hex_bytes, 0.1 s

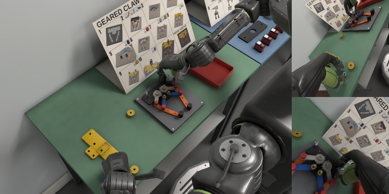R 89 876 691, -1 100 1, -82 -1 58, 22, tips 15 28 124, 24 65 126, 7 65 125, -10 41 63, -22 40 58. L -66 876 314, 2 100 0, 25 -1 -97, 24, tips 15 -27 124, 24 -66 126, 6 -67 125, -10 -40 66, -22 -39 60. Base. Camera 915, 0 82 57, 100 0 0

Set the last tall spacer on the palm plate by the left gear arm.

8017FF7E5800800800B058007BB80180384B80080084E80080080080080B7FD80D7FD80280F800800800BF7800800800800800800800800800800800800800800800800800800
